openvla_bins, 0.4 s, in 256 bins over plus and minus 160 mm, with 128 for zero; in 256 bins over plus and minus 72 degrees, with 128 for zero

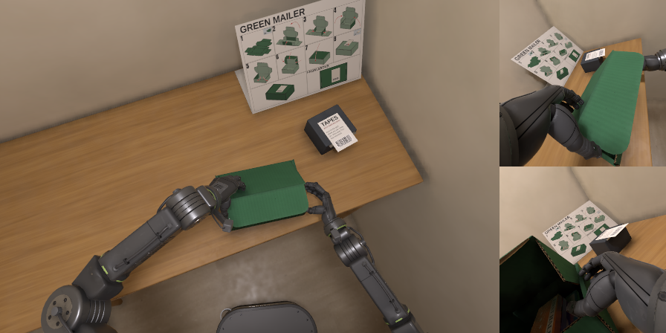R 151 82 931, -89 -30 34, 41 -86 30, 47, tips 12 9 104, 18 68 105, 4 68 105, -10 68 102, -24 70 91. L -40 90 823, 17 47 86, -43 83 -36, 72, tips 10 4 104, 18 -81 105, 3 -81 105, -11 -81 102, -23 -80 90. Base. Camera 1788, 0 -34 -94

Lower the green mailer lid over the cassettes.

128 128 128 128 128 128 123 130 135 128 127 126 128 128 128 128 128 124 128 129 124 128 170 122 123 154 125 123 197 130 128 129 128 129 129 128 128 128 128 128 128 128 127 128 128 128 128
